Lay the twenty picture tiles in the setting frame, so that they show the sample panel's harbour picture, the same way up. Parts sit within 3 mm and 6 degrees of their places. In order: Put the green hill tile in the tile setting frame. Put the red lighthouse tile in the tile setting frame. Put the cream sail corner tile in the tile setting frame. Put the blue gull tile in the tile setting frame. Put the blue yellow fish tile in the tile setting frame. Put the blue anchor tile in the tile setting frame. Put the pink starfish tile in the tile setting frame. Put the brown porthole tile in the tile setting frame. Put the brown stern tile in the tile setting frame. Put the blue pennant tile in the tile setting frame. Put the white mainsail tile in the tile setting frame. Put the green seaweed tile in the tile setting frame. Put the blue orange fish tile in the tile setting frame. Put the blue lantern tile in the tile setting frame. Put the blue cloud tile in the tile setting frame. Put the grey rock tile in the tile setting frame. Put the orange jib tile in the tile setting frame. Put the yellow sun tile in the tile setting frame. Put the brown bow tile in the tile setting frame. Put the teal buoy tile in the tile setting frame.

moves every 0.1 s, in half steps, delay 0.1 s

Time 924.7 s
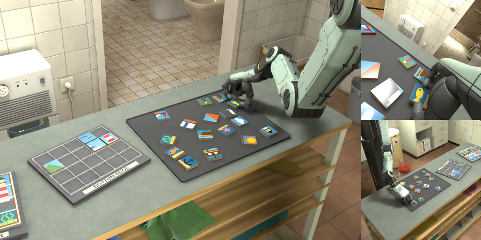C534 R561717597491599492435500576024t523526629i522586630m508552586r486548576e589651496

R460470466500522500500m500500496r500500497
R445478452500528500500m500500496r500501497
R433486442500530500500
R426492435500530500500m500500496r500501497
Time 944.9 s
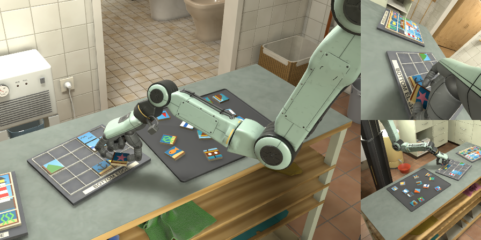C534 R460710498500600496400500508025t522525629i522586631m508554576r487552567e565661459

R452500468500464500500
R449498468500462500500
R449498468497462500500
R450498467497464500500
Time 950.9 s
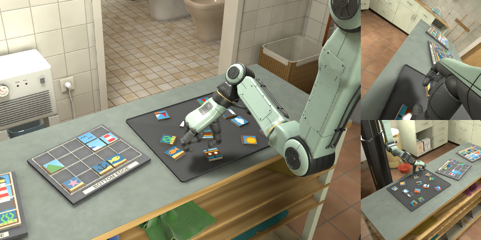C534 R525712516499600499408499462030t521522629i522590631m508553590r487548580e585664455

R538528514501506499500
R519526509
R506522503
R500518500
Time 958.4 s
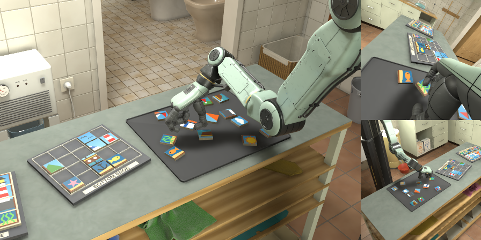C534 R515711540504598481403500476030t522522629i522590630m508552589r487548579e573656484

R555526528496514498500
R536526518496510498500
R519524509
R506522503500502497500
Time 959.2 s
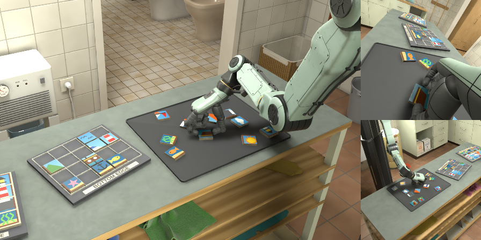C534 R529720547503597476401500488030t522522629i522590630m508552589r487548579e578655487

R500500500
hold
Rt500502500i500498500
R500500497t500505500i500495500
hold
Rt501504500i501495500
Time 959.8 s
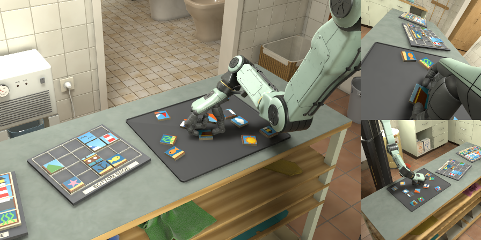C534 R529720546504597476401501488025t522525629i522587630m508552589r487548579e578655487

Rt501500500i500499500
Rt501504499i501496499m500500498r500500498
R500498500t501507498i501494498m500500496r500500496
R500486500t500508498i501493498
R499474499t500509497i501491497m500500496r500500496
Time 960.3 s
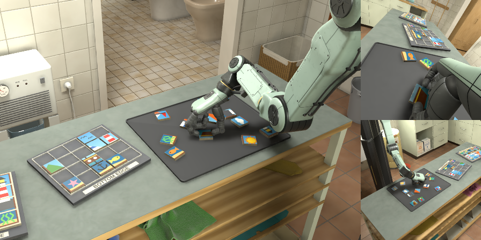C534 R529720546504597476401501487025t522525629i523586630m508552587r487548578e578655486

R494466497500508500500m500500496r500500497
R487466495500518500500m500500496r500500497
R479470492499526501500m500500496r500501497
R472478488499532501500
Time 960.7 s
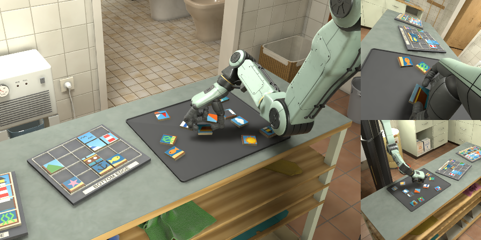C534 R528713546502597476400501494025t522526629i522586630m508553582r487548573e578657483

R465486486500536500500m500500496r500501497
R461494484500536500500
R460498486501534501500m500501497r500501497
R460500486501534501500
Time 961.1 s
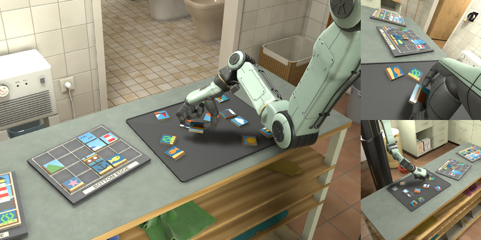C534 R520710543496597476402501520025t522526629i522586630m508553578r487550570e579660474

R460500483500536500500
R460500483500536500500m500501499r500502499
R460500483501536501500
R460500483501536501500
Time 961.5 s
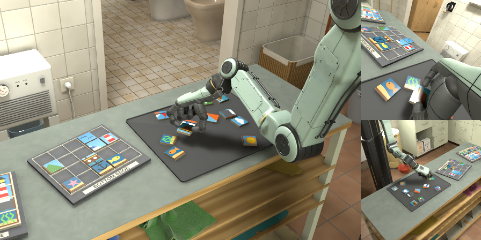C534 R510710540489597478411501546025t522526629i522586630m508554576r487551568e580663464

R458498484500536500500
R458498484500534500500
R460500483501534501500
R460500483501536501500
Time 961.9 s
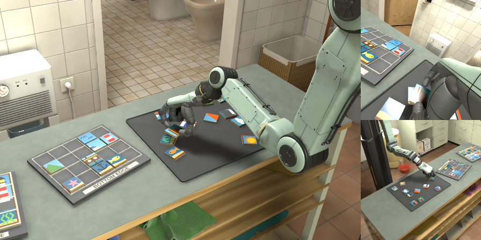C534 R501710536484597481427501568026t522526629i522586630m508554576r487552567e581664457

R458500481500536500500
R458500481500536500500
R458500484500536500500
R457500483500536500500
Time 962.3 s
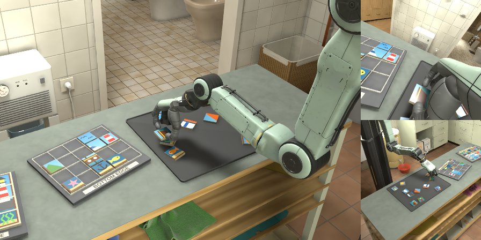C534 R492710533480597487449501586026t522526629i522586630m508554576r487552567e581664453

R457500483501536501500
R460500483500534500500
R460500483500534500500
R457498483500536500500
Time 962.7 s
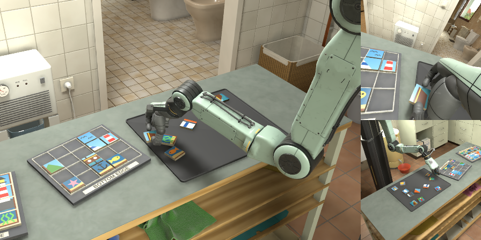C534 R482710529477597493474501596026t522526629i522586630m508554576r487552567e576664454

R457500483500536500500
R455498484500534500500
R457500483500534500500
R457500483500536500500
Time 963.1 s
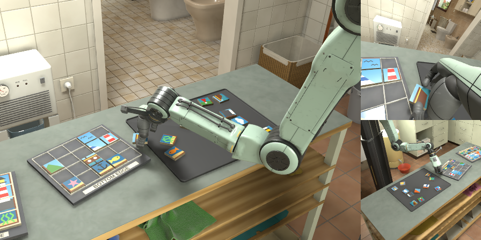C534 R473710526476597500501500600026t522526629i522586630m508554576r487552567e567662456

R458500484499536501500
R458498484499534501500
R457498483499534499500
R457500483499536499500
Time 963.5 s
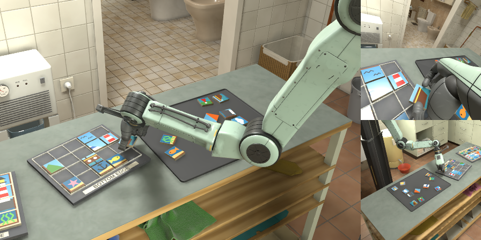C534 R463710522476597506528501596026t522526629i522586630m508554576r487552567e553658458

R457502483500536500500
R457506483500534500500
R462508486500534500500
R468508489499532499500
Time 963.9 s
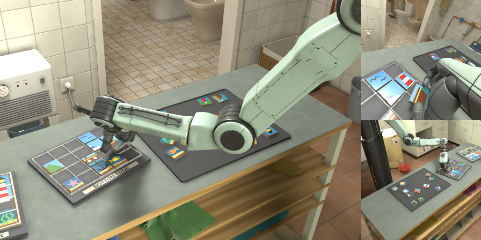C534 R454711519479597513553500585026t522526629i522586630m508554576r487552567e535649460

R475510490499528499500
R483512494500522500500
R492510497499512501500
hold
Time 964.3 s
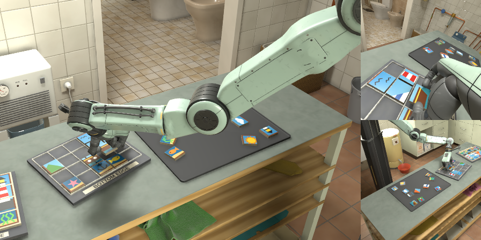C534 R448713517482597517570500571026t522526629i522586630m508554576r487552567e520636462

hold
R501500499
hold
R500508500
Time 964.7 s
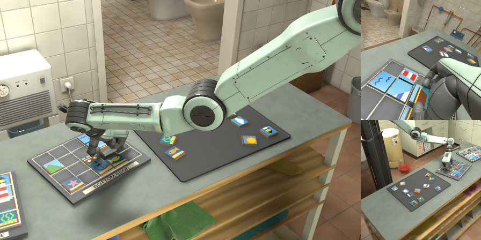C534 R448714517482597517571501570026t522526629i522586630m508554576r487552567e519635462

R501516499
R501516499
R500512500
R500506500
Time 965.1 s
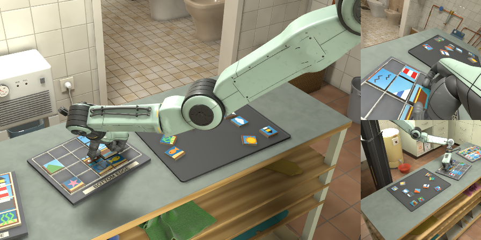C534 R448717516482597517571501570026t522526629i522586630m508554576r487552567e518635462

R500502500
Rt499509498
hold
Rt499507498i501492498
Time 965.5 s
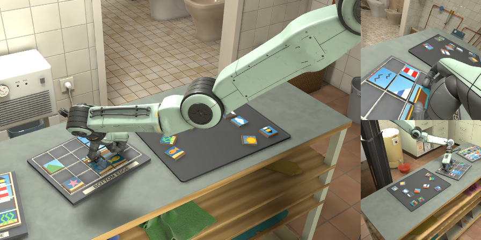C534 R448717517482597517571501570026t522526629i522587630m508554576r487552567e518634462

Rt500503499i501497499
R500500500t501500500i500501500
Rt500499500
R500498500t500498500
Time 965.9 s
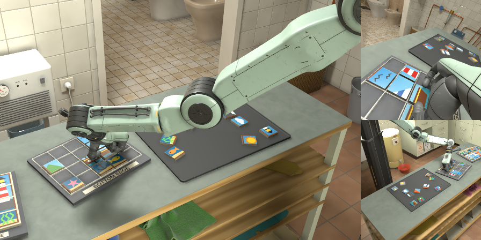C534 R448717516482597517571501570026t522526629i523587631m508554576r487552567e518634462

R500492500i500502500
R500482500t500497500i500503500m500499504r500498503
R505474509500502500500m500498508r500497507
R515472519499506499500m500498509r500497508
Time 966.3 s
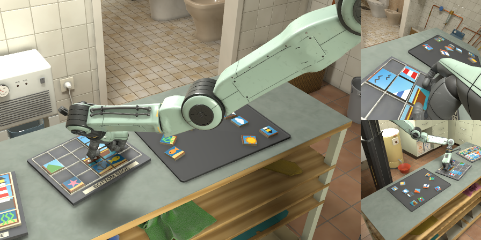C534 R448715517482597517571501570029t522524629i522589631m508554576r487552568e519635462

R527476535499510499500m500499509r500498508
R535482550497512497500m500500506r500499506
R544480563497514497500
R549472571497514497500m500501502
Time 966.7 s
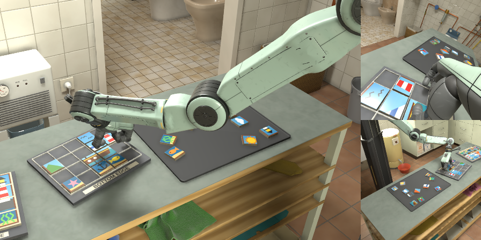C534 R453710524484597516576501565030t522522629i522590631m508552587r487548578e522637466

R554468573497514497500
R555464574497514497500m500500501
R555462574499514496500
R554464573499514496500
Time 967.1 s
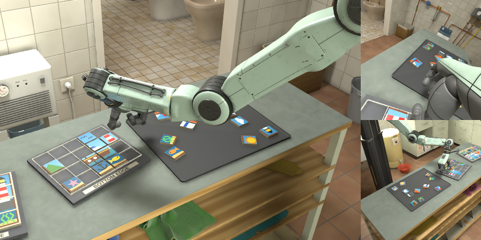C534 R465703540488598515582501557030t522522629i522590631m508553589r487548579e526638474

R551464573497514497500
R552462574497514497500
R552462574497514497500
R554464573497514497500
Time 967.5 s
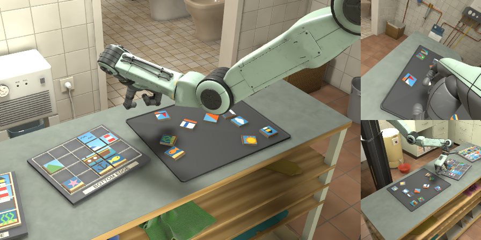C534 R477695556491599514588501548030t522522629i522590631m508552590r487548579e529636483

R548466567497514497500
R543472558497512497500
R532478544497510497500
R523484531499510499500
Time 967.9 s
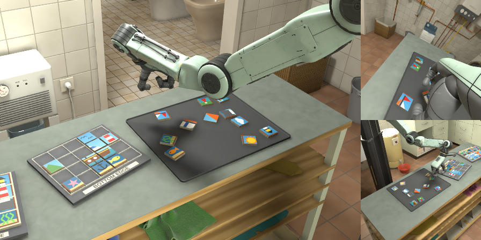C534 R488688571494599512592500539030t522522629i522590631m508552590r487548579e530631493

R512490516
hold
hold
hold
